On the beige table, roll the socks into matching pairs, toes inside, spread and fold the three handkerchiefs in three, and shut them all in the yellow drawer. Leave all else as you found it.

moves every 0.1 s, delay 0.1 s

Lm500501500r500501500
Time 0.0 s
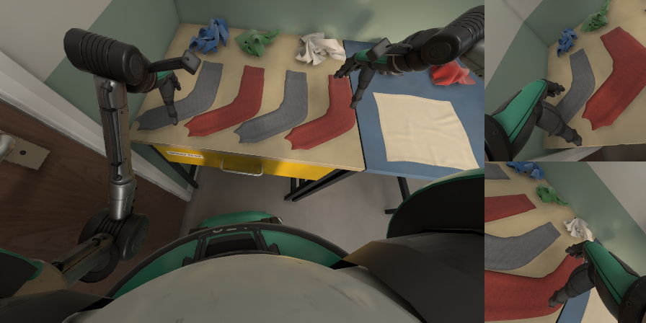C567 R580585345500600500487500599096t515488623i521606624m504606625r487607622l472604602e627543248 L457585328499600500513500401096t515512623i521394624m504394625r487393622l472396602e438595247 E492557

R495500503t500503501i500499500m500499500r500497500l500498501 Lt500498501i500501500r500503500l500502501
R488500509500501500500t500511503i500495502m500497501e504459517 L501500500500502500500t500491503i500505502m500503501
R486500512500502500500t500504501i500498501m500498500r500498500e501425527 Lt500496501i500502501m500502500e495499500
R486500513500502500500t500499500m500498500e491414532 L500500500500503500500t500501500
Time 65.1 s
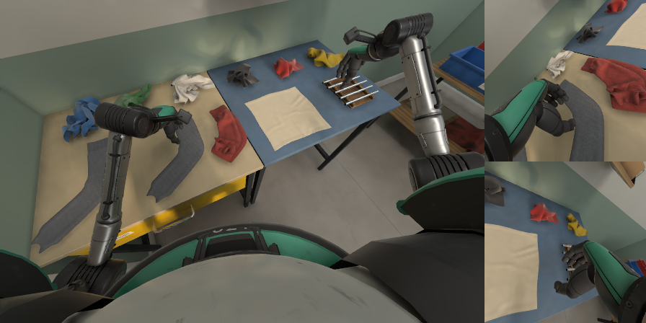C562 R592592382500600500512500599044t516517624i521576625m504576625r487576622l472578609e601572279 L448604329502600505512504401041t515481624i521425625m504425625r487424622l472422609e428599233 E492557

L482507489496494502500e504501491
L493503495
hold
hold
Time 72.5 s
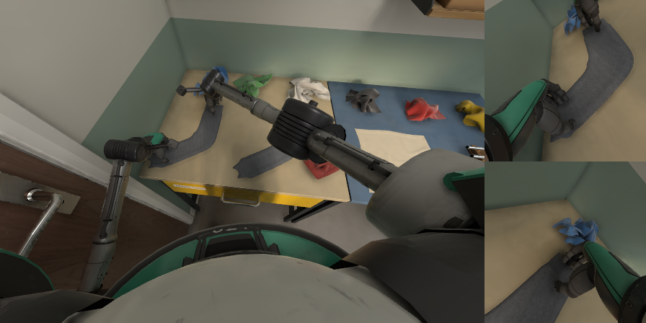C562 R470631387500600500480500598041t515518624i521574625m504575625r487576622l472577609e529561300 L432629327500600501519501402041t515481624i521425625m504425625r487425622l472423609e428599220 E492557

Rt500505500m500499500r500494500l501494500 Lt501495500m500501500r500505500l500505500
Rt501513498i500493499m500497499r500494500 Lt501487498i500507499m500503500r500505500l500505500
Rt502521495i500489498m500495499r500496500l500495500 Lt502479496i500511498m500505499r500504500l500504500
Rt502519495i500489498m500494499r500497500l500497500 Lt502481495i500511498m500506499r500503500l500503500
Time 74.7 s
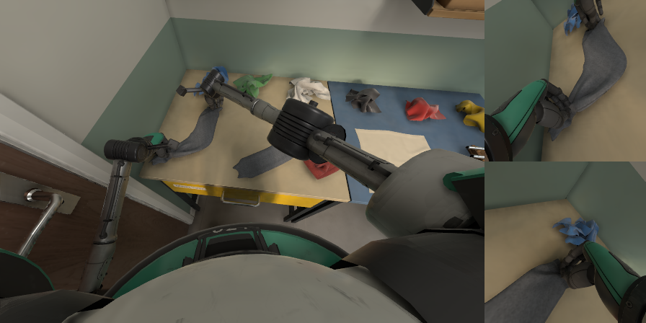C562 R471631387500600500480500598000t515547620i521555624m504554623r487554622l472556609e529561300 L432630327500600501519501402000t516456621i521442624m504442624r487445622l472443609e428599220 E492557

hold
Li500510497r500501500l500501500
hold
Ri499491497
Lt501488495i499511496m501504498r500501500l500501500
R500499500 L500502500
R501494499m500498500r500499500 L501497501
R501488498e515501505 L503490502m500504499
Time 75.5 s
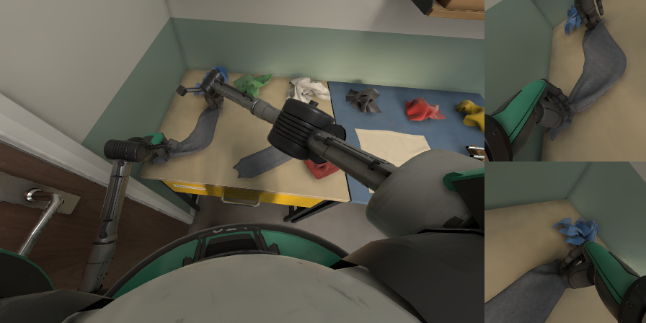C562 R471631387500600500480500598000t515547620i521555625m504554623r487552622l472554609e529561300 L432629327500600501519501402000t516456621i520442625m504443624r487447622l472445609e428599220 E492557

R502484496i500490496l500499500e519498508 L505485503
R503483495t500494504i500497501m500499502r500495500l500495500e520496508 L507483503
R505485495i500497501m500498502e519498507 L508483502
R505485496t500496503i500496500m500497501 L509483502t501487495m500504498
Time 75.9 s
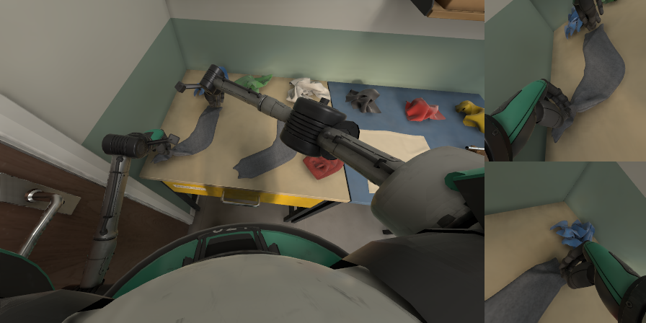C562 R471626386500600501480499598000t515546621i521555625m504553624r487551622l472553609e537561302 L433625328500600500519500402000t516456621i520442625m504443624r487447622l472445609e429599222 E492557

R506484497m500499500r500503499l501502500 L510483501
R506485498t501509497i500493498m501497499 L510484501l500501500
R505490499t502518493i499489496m501496498l500503500 L506490500i500512496r500501500
Rt502518492i499488495m500495497
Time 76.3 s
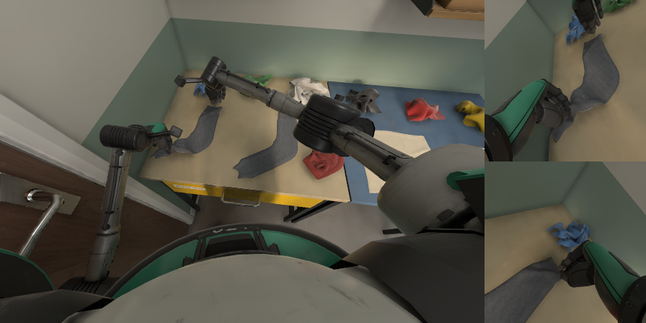C562 R474619384500600500480499598000t515542624i521552626m504551625r487550621l473551609e543561304 L437618328500600500519500402000t516456622i520442625m504443624r487447622l472445609e430600225 E492557

Rt501508497i499493497m500498499 L500500500
Rt501501500i499497499m500499500 Lt501487494m500505498
Rt501500500m501500500 L500500500
Ri499498499
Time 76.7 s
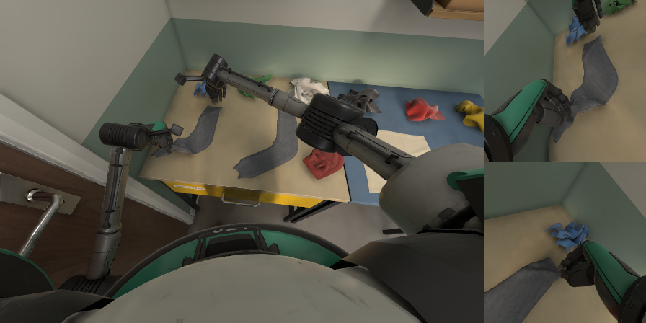C562 R474618384500600500480500598000t515543624i522552626m504550625r487551621l472553609e544561304 L438618328500600500519500402000t516456622i521443625m504444624r487448622l472446609e430600226 E492557

R498500498t500499500i500500499m500502500r500502500l500502500
R496501497500501500500t500496500i500503500m500504500r500504500l500504500 Ll500501500
R495502497t500491500i500509500m500508500r500509500l500506500
R495503497500501500500t500495500i500504500m500504500r500504500 Lr500501500
R495503497500501500500t500492500i500508500m500508500r500507500l500508500
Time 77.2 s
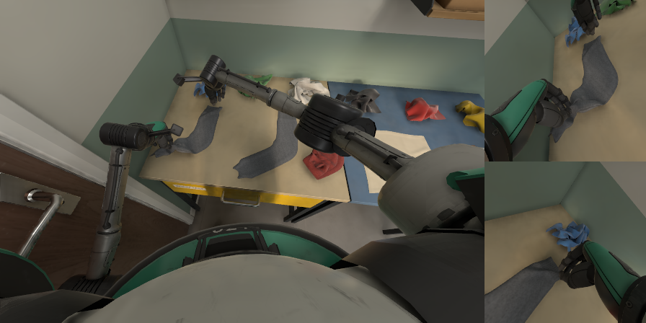C562 R473619383500600500481500598001t515539624i521555626m504555625r487555621l472556609e543561304 L438617328500600500519500402000t516456622i521443625m503444624r487448622l472446609e430600226 E492557

R496504497t501496501i500503500m500504500r500503500l500505500
R497504498500501500500t501493501i500507500m500508500r500507500l500508500
R496504498500501500500t500497501i500503500m500503501r500504500l500504500
R496504498500501500500t500494500i500506500m500506500r500507500l500507500
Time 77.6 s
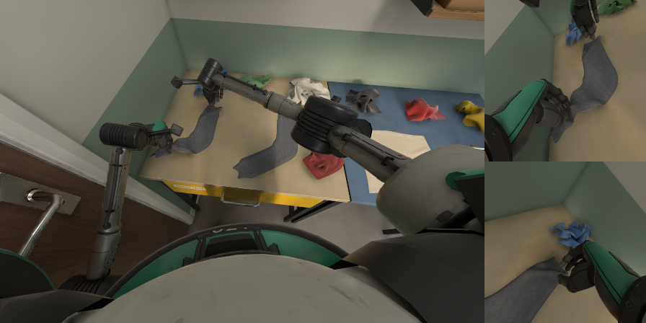C562 R471620382500600500482500598016t515531624i521562626m504562625r487562621l472564609e541561303 L438617328500600500519500402000t516456622i521443625m503444624r487449622l472447609e430600226 E492557

R496505498500501500500t500498500i500502500m500502500r500502500l500502500
R497506498500501500500t500493500i500506500m500506500r500506500l500506500
R498506498500501500500t500498500i500502500m500502500r500502500l500502500e497498500
R498506498t500493500i500506500m500507500r500507500l501507500e497496501
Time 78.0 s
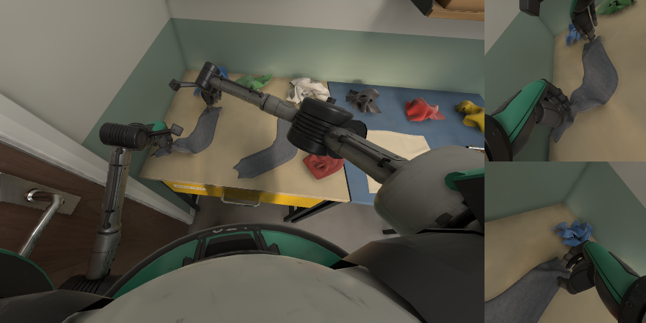C562 R470623382500600500484500599026t515527625i521567626m504567625r487568621l472570609e539562303 L438618328500600500519500402000t516456622i521443625m503444624r487449622l472447609e430600226 E492557

R498505499500501500500t500498500i500501500m500502500r500502500l501502500e497496501
R498506499500501500500t500493500i500506500m500507500r500506500l500506500e496497501
R499507499e496498500
R499507499r500504500l500504500e496498500 L500499500
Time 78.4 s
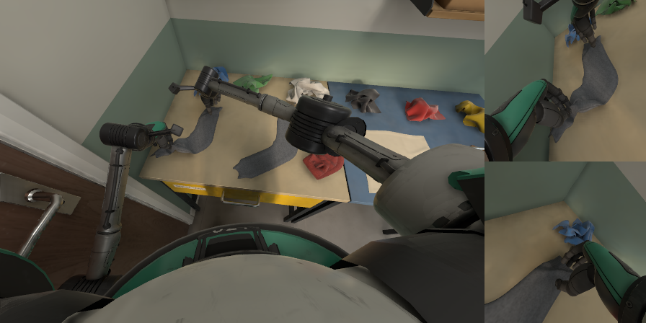C562 R469625381500600500485500599036t515521625i521572626m504573625r487573621l473575610e538560303 L438618328500600500519500402000t516456622i521443625m503444624r487449622l472447609e430600226 E492557

R499508499e496498500
R499509500e495499500
R499509499e495499500
R499510500e494499498
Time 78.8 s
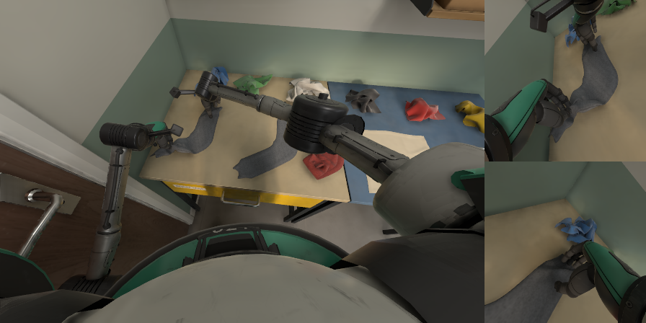C562 R469629381500600500485500599044t515517625i521576626m504577625r487577621l473579610e536560303 L438618328500600500519500402000t516456622i521443625m503444624r487449622l472447609e430600226 E492557

R499509500e494499498
hold
R501505499i499501500
hold
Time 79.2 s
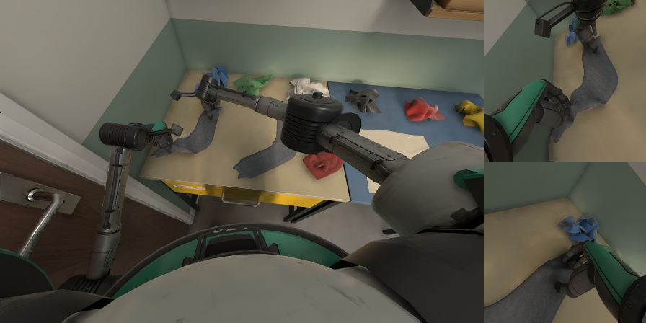C562 R468631381500600500485500599044t514517625i521576626m504577625r487577621l473579610e534559303 L438617328500600500519500402000t516456622i521443625m503444624r487449622l472447609e430600226 E492557

Rt502500500
Ri500501500m499500500
hold
Rt502503500i500499500m500498500r500498500l500499500
Rt502507499i500497499m500499500r500494500l500494500
Rt502514498i500493499m500497500
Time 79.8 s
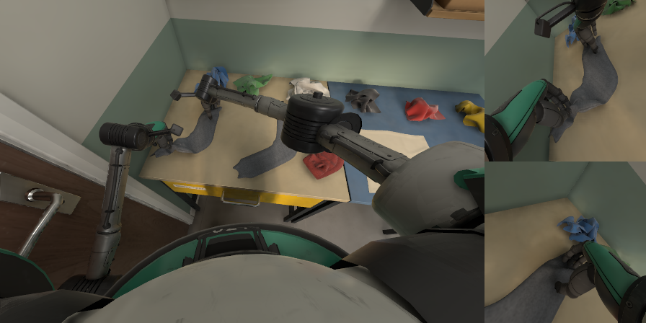C562 R468631381500600500485500599045t514517624i521576625m504576625r487577621l473579610e534559303 L438617328500600500519500402000t516456622i521443625m503444624r487449622l472447609e430600226 E492557

Rt502519496i500490498m500496499
Rt502518496i500490499m500494499r500497500l500497500
Rt501513497i500491499m500494499r500496500l500496500
Rt500503500i500496500m500496500r500495500l500495500
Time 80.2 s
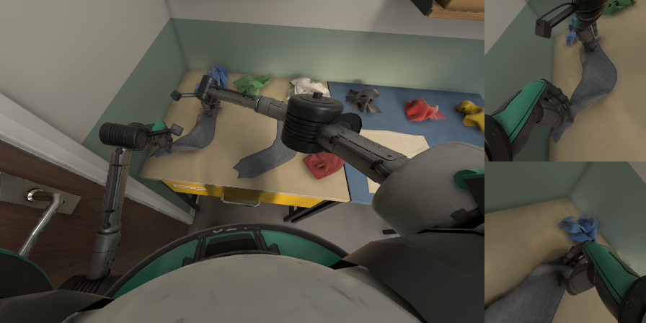C562 R468631381500600501485499599020t516534621i521567624m504572624r487571621l472573610e534559303 L438617328500600500519500402000t516456622i521443625m503444624r487449622l472447609e430600226 E492557

Rt499497502m500497501r500495500l500495500
Rt499494503r500496500l500496500
Rt499495502i500500501r500496500l500496500
Rt499496501i500501501
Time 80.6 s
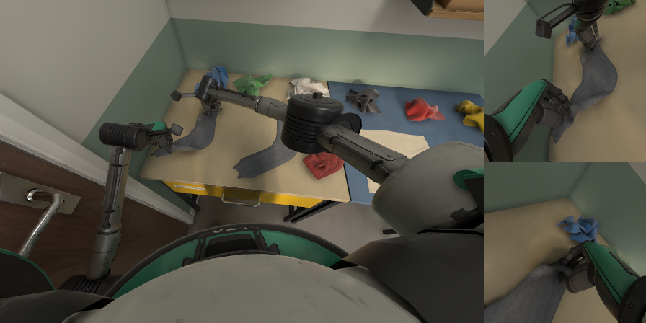C562 R468631381500600501485499599014t516536622i521563624m504567624r487565621l472567610e534559303 L438617328500600500519500402000t516456622i521443625m503444624r487449622l472447609e430600226 E492557

Rt500498501i500500501m500499501r500498500l500498500
Rt500503500i500498500m500497501r500498500l500498500
Rt500506499i500496500m500497500
Rt501515495i500491498m500494499r500498500l500498500
